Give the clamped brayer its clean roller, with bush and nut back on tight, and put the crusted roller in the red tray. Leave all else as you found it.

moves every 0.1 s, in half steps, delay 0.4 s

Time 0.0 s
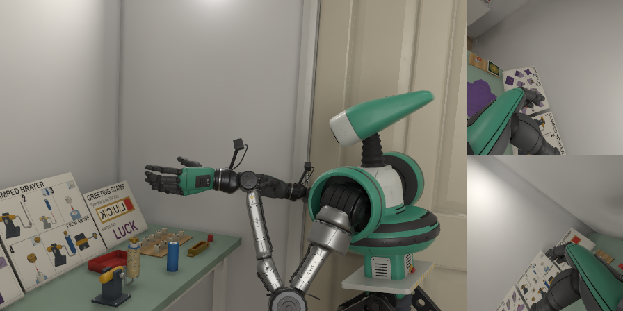C508 R521594741424487436437489577096t515488623i521606624m504606625r487607622l472604602e640651735 L459563628421485559561486578096t515512623i521394624m504394625r487393622l472396602e542644595

hold
R500496500 L500496500e501500512
R502486500e505484511 L502486498e503500536
R502474498e510468517 L502474498e505490551
R502464498e512456517 L504464500e511478553
R502456498e511448513 L504456500500500502500e513466553
R502450500e507446513 L502450498e509460553
R500448500e503448510 L500448498e501454550
R500454500e503450508 L500454500e504454539
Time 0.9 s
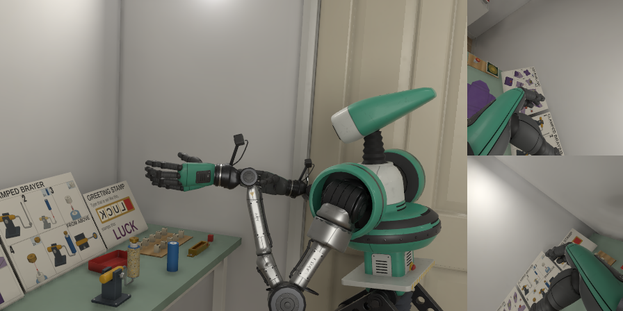C508 R521590741425487436437489577096t515488623i521606624m504606625r487607622l472604602e641648737 L460559628421485559561486578096t515512623i521394624m504394625r487393622l472396602e542643602

R500460500500500500500e506452505 L498460502e509458531
R500460500e506452505 L500460500e512458527
R500458500e504452504 L500458500e510456527
R500460500e506452505 L500460500e512456523
R500462500e506452505 L500460500e512456523
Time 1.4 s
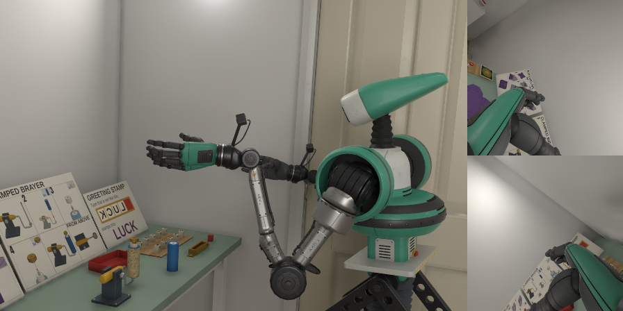C508 R521577741425487436437488577096t515488623i521606624m504606625r487607622l472604602e642634740 L460546628421484559561486578096t515512623i521394624m504394625r487393622l472396602e543632615

R498462500e506452505 L500462500e512456521
R498460500e504454504 L500460500e510454523
R500462500e506454503 L500462500e512456521
R500462500e506454503 L500462500e512454521
R500462500e506452505 L498462500e510454521
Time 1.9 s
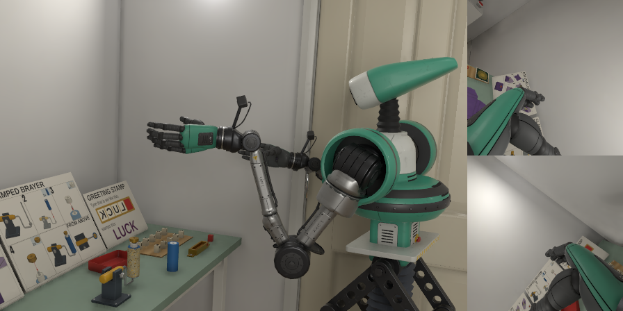C508 R521566741425487436437488577096t515488623i521606624m504606625r487607622l472604602e643621742 L460535628421484559561486578096t515512623i521394624m504394625r487393622l472396602e546620622

R500460500e506454505 L498460500e510454521
R500460500e504454502 L500460502e508452523
R500460500e504454502 L500460502e510452525
R500462500e504454504 L500460500e510452525
R500464500e504454504 L500462500e510452525
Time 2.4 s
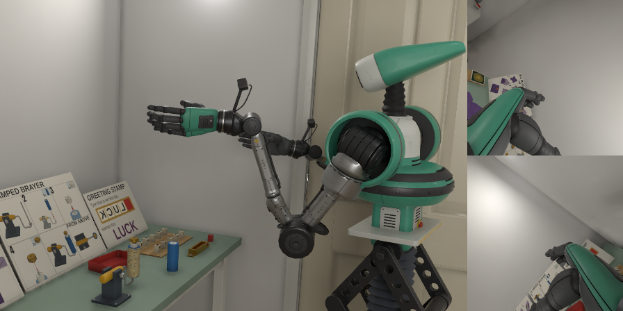C508 R521555741425487436437488577096t515488623i521606624m504606625r487607622l472604602e645608743 L460524628421484559561486578096t515512623i521394624m504394625r487393622l472396602e549608627

R500464502e504454504 L500464500e512452527
R500468500e508454505 L500470500e516454528
R500478500e509458507 L500478500e520460526
R502490504e507474507 L500488504e514472525
R503498510e504490504 L503494510e506488519
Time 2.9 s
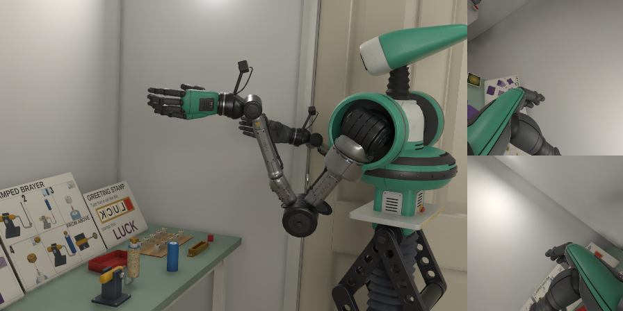C508 R521545741425487436437488577096t515488623i521606624m504606625r487607622l472604602e646595744 L460513628421484559561486578096t515512623i521394624m504394625r487393622l472396602e551595634

hold
hold
hold
hold
B500501502
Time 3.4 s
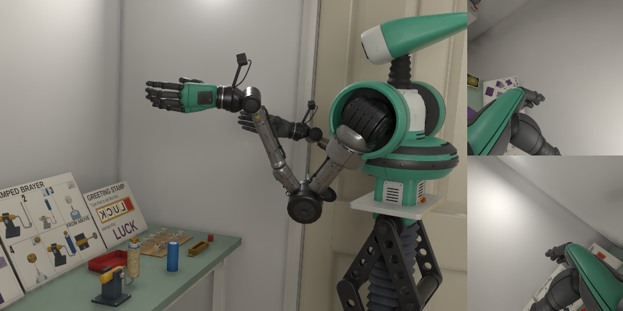C508 R520541739425487436437488576096t515488623i521606624m504606625r487607622l472604602e647587745 L459510626421484559561486578096t515512623i521394624m504394625r487393622l472396602e555586640

B501504508
B503509518
B505514528
L489502505500500498500 B506519536
L489504493 B506524544
B507528552
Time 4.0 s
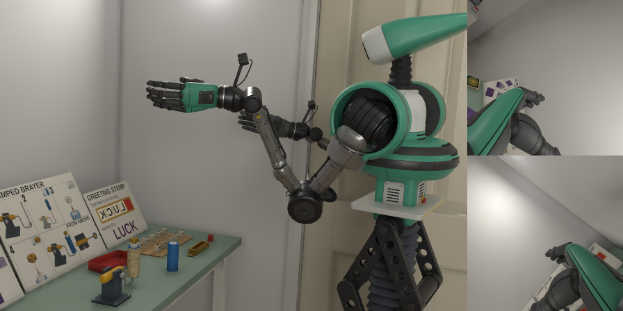C508 R520540738425487435436488576096t515488623i521606624m504606625r487607622l472604602e646587745 L460509624420484558560486579096t515512623i521394624m504394625r487393622l472396602e555586639

B507532560
B508535566
B509537570
B509539575
B509541579
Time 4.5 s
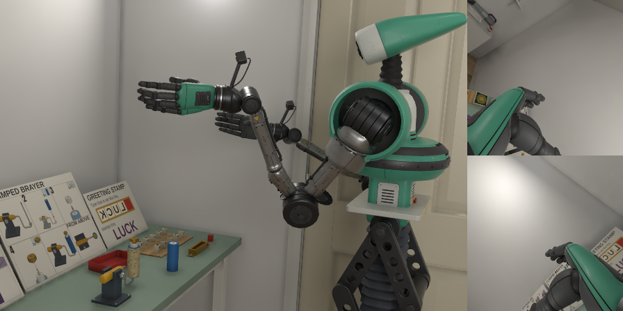C508 R499541717436487425425489566096t515488623i521606624m504606625r487607622l472604602e624587741 L457509596412485546548486587096t515512623i521394624m504394625r487393622l472396602e549586623

B510542580
B510543581
B510543581
B510541580
B509540578
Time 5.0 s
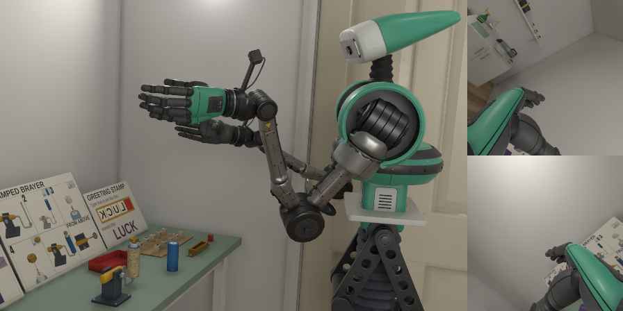C508 R474541668458487410410489543096t515488623i521606624m504606625r487607622l472604602e588587724 L465509540403485520523486596096t515512623i521394624m504394625r487393622l472396602e547586590

B509539574
B509536569
B508533563
B507530557
B507526550
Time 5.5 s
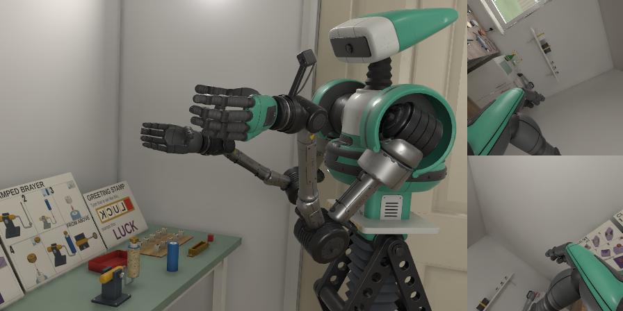C508 R462541606487487402402488514096t515488623i521606624m504606625r487607622l472604602e554587694 L492510481402485491493486599096t515512623i521394624m504394625r487393622l472396602e555586555

B506521542
B505517533
B503512524
B502508515
hold
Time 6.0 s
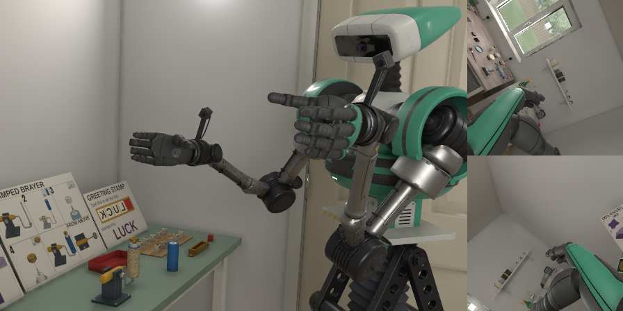C508 R466541559510487401401488491096t515488623i521606624m504606625r487607622l472604602e535587666 L524510444406485468470486594096t515512623i521394624m504394625r487393622l472396602e568586530

hold
hold
hold
hold
hold
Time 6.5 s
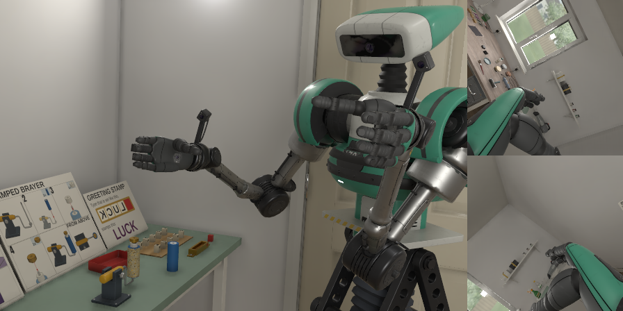C508 R470541543518487402402488484096t515488623i521606624m504606625r487607622l472604602e530587655 L537509434409484461463486592096t515512623i521394624m504394625r487393622l472396602e574586523

hold
R500498502498500498500
R495492508493498493500
R491486511485498485500
R484478517478496478500
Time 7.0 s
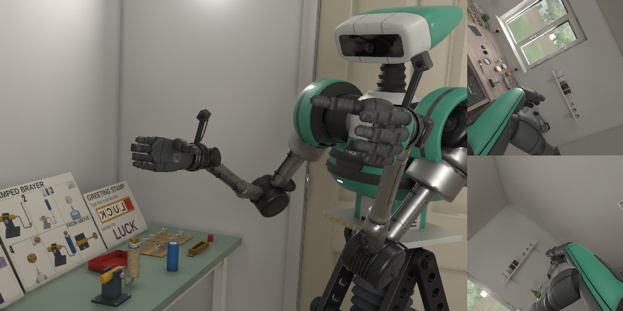C508 R470541544518487402402488484096t515488623i521606624m504606625r487607622l472604602e530587655 L537509434409484461463486592096t515512623i521394624m504394625r487393622l472396602e574586523

R480474522471494471500
R473468532463494464500e502500502
R464466543456494456500e504502502
R455464554448492451500e504502500
R444466565441490446500e504502500
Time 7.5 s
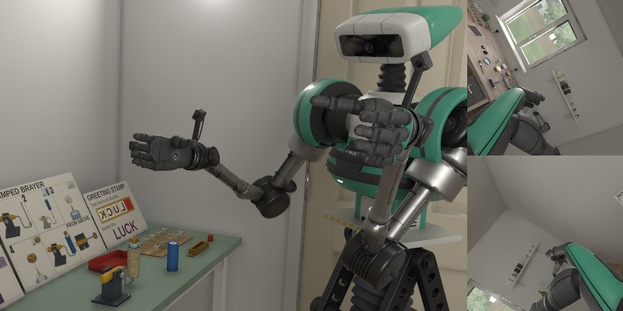C508 R468537546518475405402497483096t515488623i521606624m504606625r487607622l472604602e530588655 L537509434409484461463486592096t515512623i521394624m504394625r487393622l472396602e574586523

R433470576433490442500e504502498
R425480590427492437500e506504499
R418494601422490433500e508504501
R412510610414490432500
R409528618410492431500
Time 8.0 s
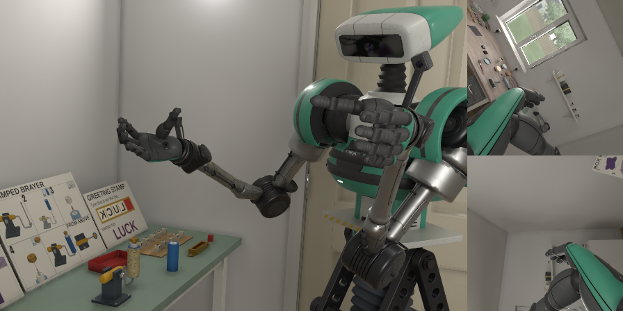C508 R456527560504432427409527470096t515488623i521606624m504606625r487607622l472604602e531588656 L537509434409484461463486592096t515512623i521394624m504394625r487393622l472396602e573586523

R411548620404494431500
R414566625400498431500
R422584629398504432500e501496512
R433598634397512436500e501496512
R447610636397518438500
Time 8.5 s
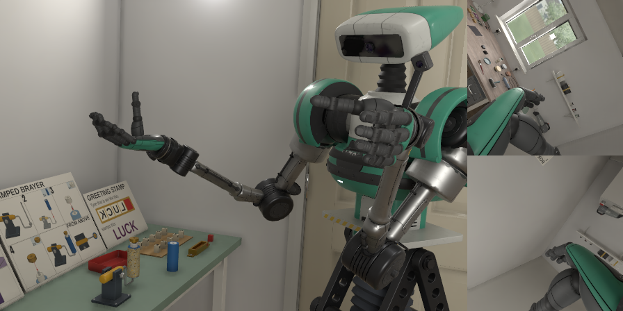C508 R431526591455411490436540434096t515488623i521606624m504606625r487607622l472604602e533589655 L537509434409484461463486592096t515512623i521394624m504394625r487393622l472396602e573586523

R465618623399520440500
R483622601401522443500e502498504
R499620578405524443500e499496508
R515612560408524447500e499496506
R526602549414524450500e502498504
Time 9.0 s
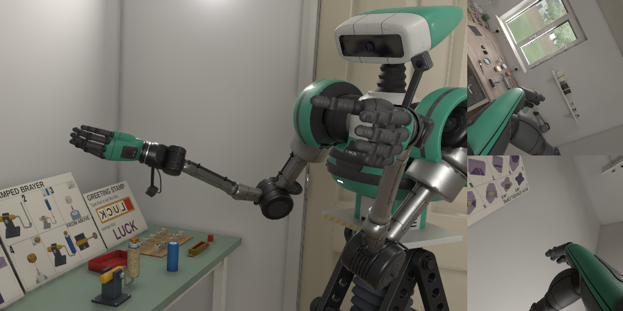C508 R410552629420477555444499417096t515488623i521606624m504606625r487607622l472604602e534589657 L537509434409484461463486592096t515512623i521394624m504394625r487393622l472396602e573586523

R536584549424526449500e497496506
R543564554436526450500
R547544553448522455500
R548528543457516460500
R545518532463512464500
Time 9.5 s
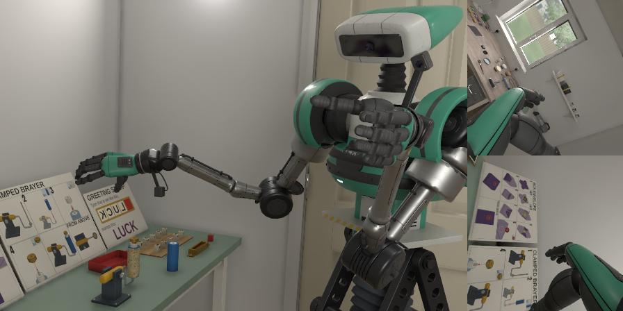C508 R412587650444566551419471449096t515488623i521606624m504606625r487607622l472604602e535588658 L537509434409484461463486592096t515512623i521394624m504394625r487393622l472396602e574586523

R542510522469508471500
R535504513474506478500
R527500509480504482500
R520498506485502489500
R512498503493500493500
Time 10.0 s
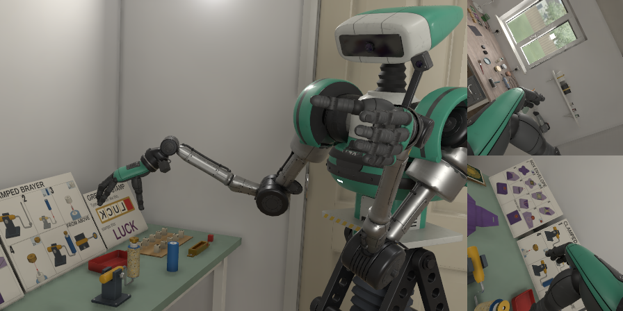C508 R427600661485597517403489477096t515488623i521606624m504606625r487607622l472604602e534587660 L537509434409484461463486592096t515512623i521394624m504394625r487393622l472396602e574586523

hold
hold
hold
hold
Ri501500500r500492501l500498501
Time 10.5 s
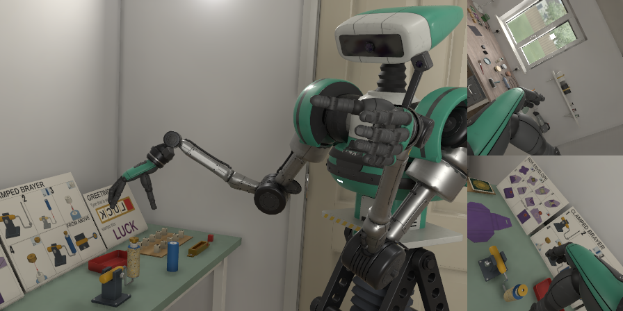C508 R434600663500600500402500481096t515488623i521606624m504606625r487607622l472604602e533587661 L537509434409484461463486592096t515512623i521394624m504394625r487393622l472396602e574586523

Ri502500500m501500500r500462496l502480507
Rm502500500r502437471l505448498
Ri502500500r502446450l507438471
Rr502472451l505458452
Rr501495472
Rl501499484
Rr500501497l501500498
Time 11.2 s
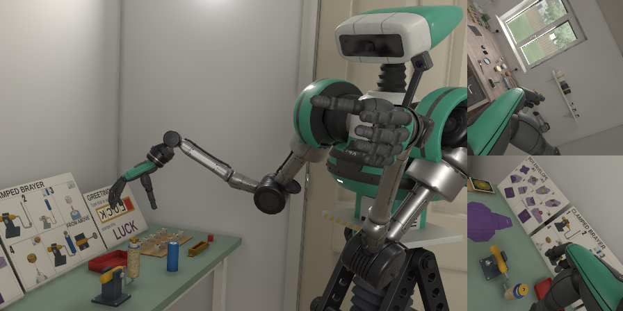C508 R434600663500600500402500481096t515488623i523605624m505606625r487568616l474581609e533586661 L537509434409484461463486592096t515512623i521394624m504394625r487393622l472396602e574586523

R500502500500514500500t500505501i500491501m500494500r500500498l500500497
R500508500500536500500t500511501i500486501m500489500l500501497
R502516500498560498500t500511501i500486500m500488500
R502520498498578498500t500513500i500489500m500488500
R500522498500586498500t500513500i500488500m500488500
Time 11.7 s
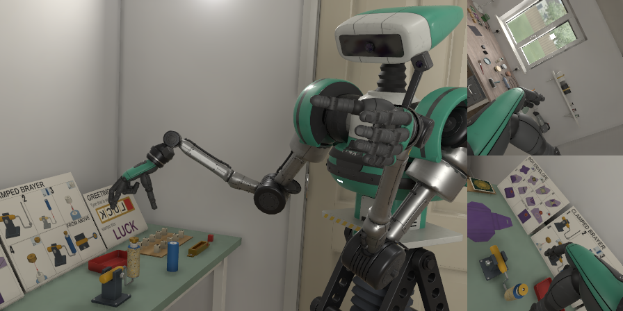C508 R434600663500600500402500481096t515488623i524605624m506606625r490540567l479538563e533586661 L537509434409484461463486592096t515512623i521394624m504394625r487393622l472396602e574586523

R500522498500590498500t500513500i500487500m500488500
R500522498500590498500t500513500i500490500m500488500
R498522498502590498500t500510500m500490500
R498522498502592496500t500503500i500498500m500495500e454484450
R500522498500592496500t500502500i500499500m500497500
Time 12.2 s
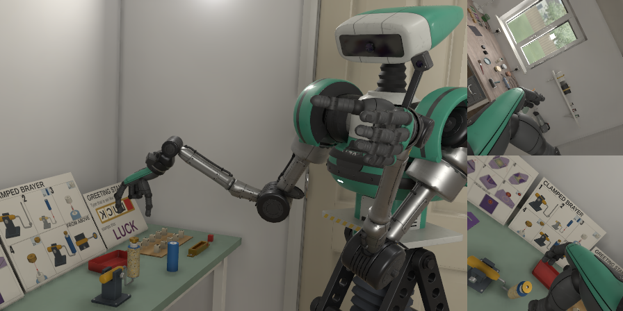C508 R434605663500600499408500538068t515505624i524586625m506589625r490540566l479539560e534591651 L537509434409484461463486592096t515512623i521394624m504394625r487393622l472396602e574586523

R500522500500590498500t500508499i499494499m500495499r500500499l500500499
R500522498500590498500t500501500i500499500m500499500r500500501l501500500
R500522500500592498500t500507499i500496500m500496499r500500499l500500499
R500522498500592498500t500497500i500503500m500502500r500500501l500500501
R500520500500588498500i500502500
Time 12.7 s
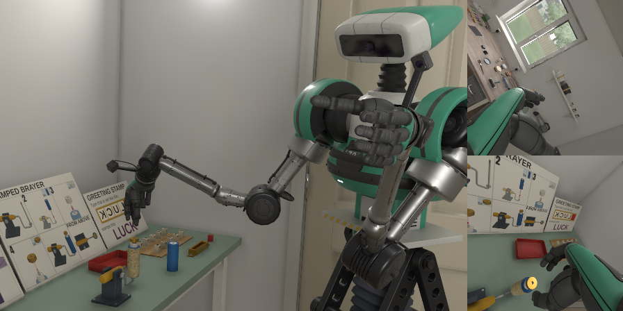C508 R435611664500600499469501595045t515517624i524576625m506577625r490540566l479539560e524589636 L537509434409484461463486592096t515512623i521394624m504394625r487393622l472396602e574586523

R500518500498580498500
R500518500498562498500
R500520500500540500500l501500499
R502522500500520500500
R502526498
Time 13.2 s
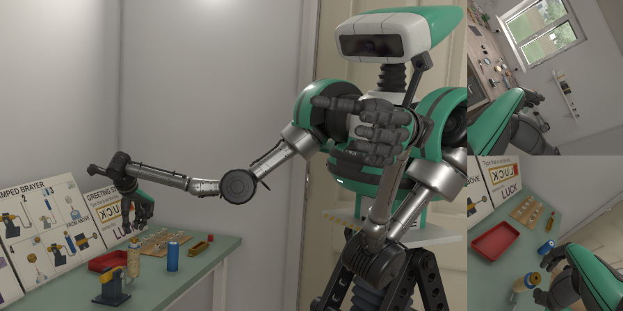C508 R435617664500600500551500586040t515520624i523574625m506575625r490540566l478539560e506573627 L537509434409484461463486592096t515512623i521394624m504394625r487393622l472396602e574586523

R500522498
hold
hold
hold
hold
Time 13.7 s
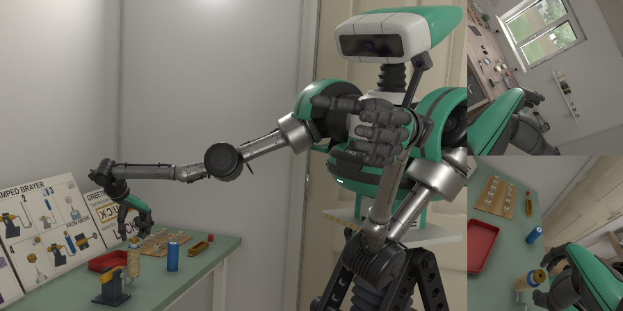C508 R435623664500600500577500564042t515518624i524575625m506575625r490540566l479539559e497560631 L537509434409484461463486592096t515512623i521394624m504394625r487393622l472396602e574586523

R502502504
R501502508
hold
R500500504
hold
R500498500
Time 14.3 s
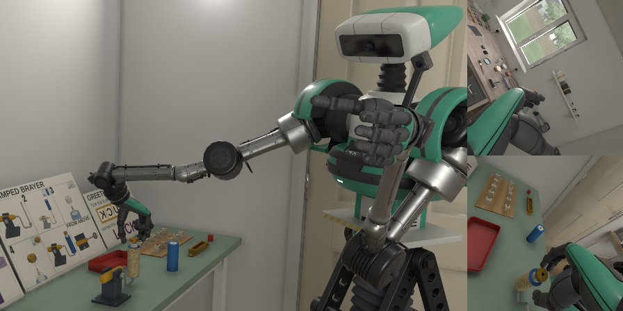C508 R435625664500600500577500564042t515518624i524575625m506575625r490540566l479539559e497560632 L537509434409484461463486592096t515512623i521394624m504394625r487393622l472396602e574586523

Rt500502500i500498500m500498500
Rt500504500i500496500m500496500
Ri500496500
Rt500504500i500496500m500496500
Ri500496500m500496500
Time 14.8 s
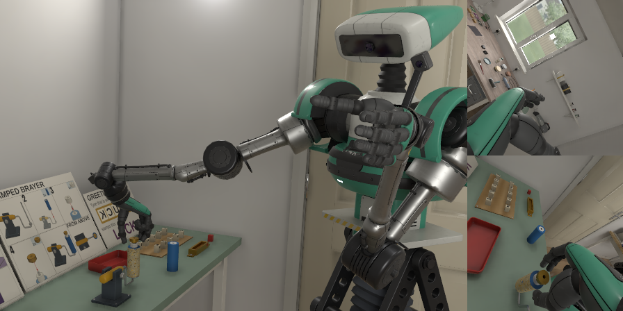C508 R435625665500600500577500564042t515518624i524575625m506575625r490540566l479539559e497559632 L537509434409484461463486592096t515512623i521394624m504394625r487393622l472396602e574586523

Rt500503500i500496500m500496500
Rt500503500i500496500m500496500
Rt500503500i500496500m500496500
Rt500503500i500501500m500496500
Rt500503500i500501500m500499500
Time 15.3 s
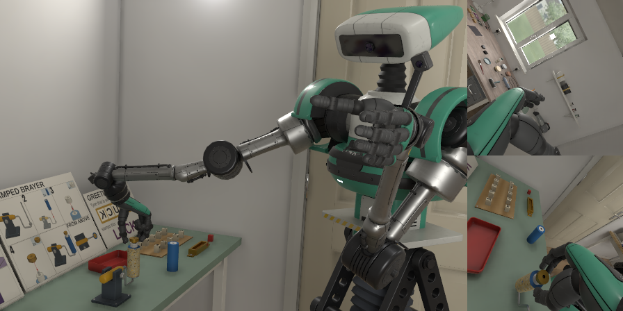C508 R435625665500600500577500564032t515523624i523569625m506570625r490540566l479539559e497560632 L537509434409484461463486592096t515512623i521394624m504394625r487393622l472396602e574586523

Rt500503500m500501500
Rt499503500
Rt499503500
Rt500503500
Rt500503500
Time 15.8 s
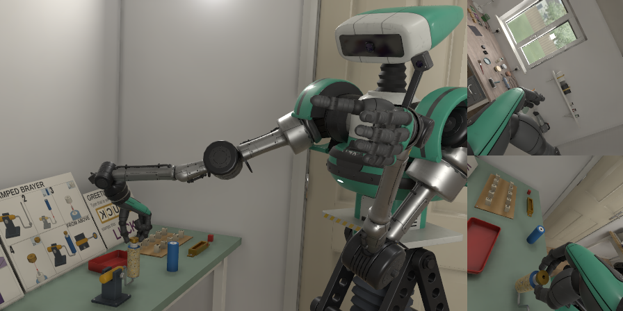C508 R435625665500600500577500564025t516528624i524568625m506566625r490540566l479539559e497560632 L537509434409484461463486592096t515512623i521394624m504394625r487393622l472396602e574586523

Rt500503500
Rt500501500
Rt501510497i499494498m500494498r500500498l500500499
Rt502518493i499489497m500490496r500500497l500500497
Rt501514495i499492498m500492497
R500500500500496500500t502516494i499491498m500492497r500500497
R500500500500472500500t502520493i498489498m500491497r500500497l501501498
R502498500500448502500t503522492i498488497m500490496l501501498
R502498498502434502500t503525489i498487496m500488495r500500497l501501498
R502500500502420502500t501528488i498485495m500487495l500500498
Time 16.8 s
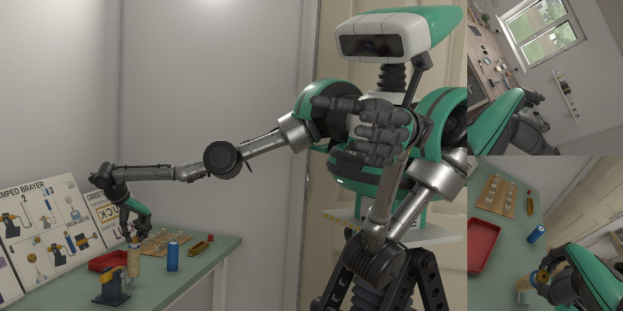C508 R435625665500600500576500565018t515534623i524567625m506565624r490540563l479539557e497560632 L537509434409484461463486592096t515512623i521394624m504394625r487393622l472396602e574586523

R502498500502404502500t499530486i498483494m500487494r500501497l500500498
R502498502502394502500t495529486m501488495l500500498
R504500500502392500500t492528486r500501498l500501498e592562547
R506500499502394500500i498486495r500501498
R508498501500394502500t487526487m501486494
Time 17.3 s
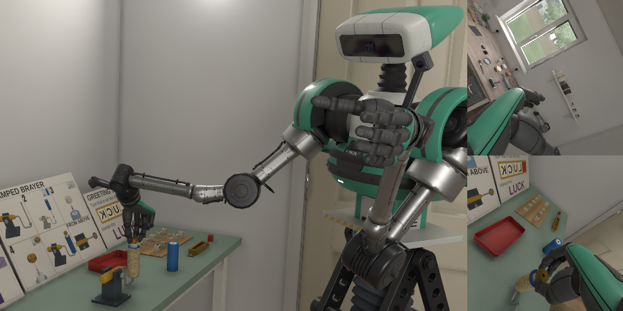C508 R436625664500600500529500596014t523535623i524566625m505563624r490540560l479540554e511578628 L537509434409484461463486592096t515512623i521394624m504394625r487393622l472396602e574586523

R514500503500394502500t493519490i498489496m500486494r500501499l500501499
R516502505500396502500t493515493i498489496m499482492r499501499
R515500507500430502500
R515500507498472500500i498488496m499483493r499502499
Ri498486495
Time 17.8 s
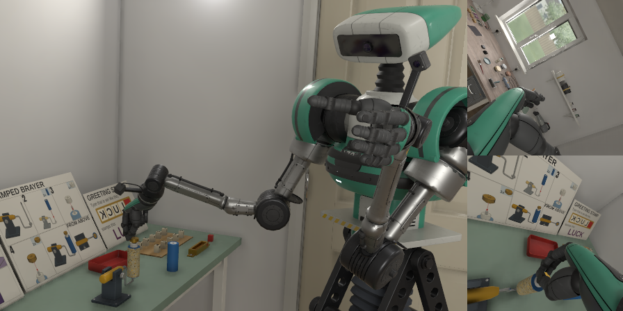C508 R434625664500600500435500576000t526551617i523559623m506565625r490541557l478541552e533593640 L536509434409485461463486592096t515512623i521394624m504394625r487393622l472396602e573586523

Rt493510495i498485495m501483493r500501500
Rt494510495
Rt493503499i498488496m500487494r500499502l501499501
Rt490484505i499499499m499498497r500498504l501498504
R512506503t488468508i500509500m499508499r500499506l500499505
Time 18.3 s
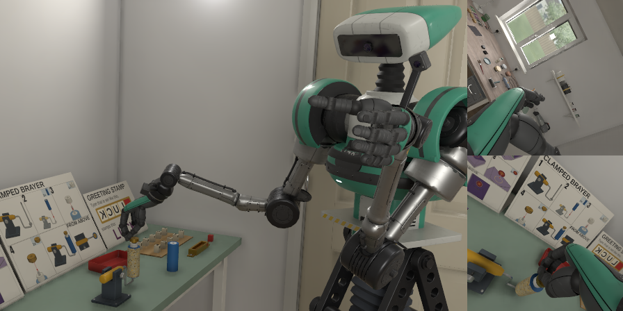C508 R435624664499600500409499541000t526556616i524561624m505563625r489543556l478542551e541593651 L536509434409485461463486592096t515512623i521394624m504394625r487393622l472396602e574586523

Rt488464509i500511501m500510500r500498508l501498507
Rt486459509m500510501l500499505
Rt490464505m500504501l501499503
Rt496484501l500500501
Rt501502500r500500501
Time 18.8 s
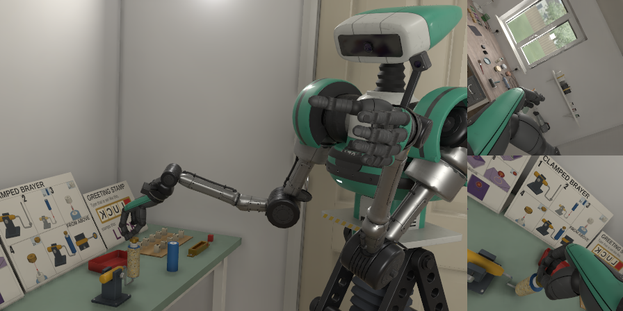C508 R435623664499600500409499542004t522548617i524566624m506567624r490541561l478540555e541593651 L536509434409485461463486592096t515512623i521394624m504394625r487393622l472396602e574586523

Rt503509500
R500496498500504500500t503508500
R500498498500536500500
R500500498500578498500e467502445
R496500496498600498500t500501500
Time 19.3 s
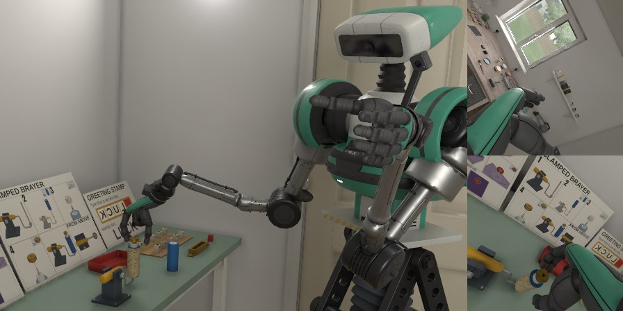C508 R436625665500600500409500542044t513515624i524573626m506573625r490540566l479539559e542594651 L536509435409485461463486592096t515512623i521394624m504394625r487393622l472396602e574586523

R494500495500606498500
R494500495500608496500
R496498498500608496500
R496498500500606498500
R496498502500606498500
